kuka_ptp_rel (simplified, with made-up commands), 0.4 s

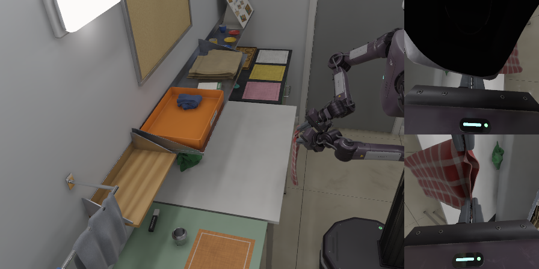R joints 54 26 -111 112 58 -88 -38, 454 -32 266, 74 -8 -67, 67 -1 74, 3. L joints -20 -7 7 119 -54 -43 -59, 451 71 269, 62 -55 -57, -67 1 -74, 2. Torso joints 944. Base. Camera 442 1442 1324, 27 -76 -59, -96 -27 -8

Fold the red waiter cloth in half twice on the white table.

R: PTP_REL {A1 -14.41, A2 -0.03, A3 18.91, A4 -6.17, A5 -7.98, A6 7.24, A7 -8.19}
R: GRIP(0.0)
L: PTP_REL {A1 7.25, A2 1.25, A3 -0.03, A4 -8.09, A5 -0.08, A6 -0.96, A7 1.54}
L: GRIP(0.0)
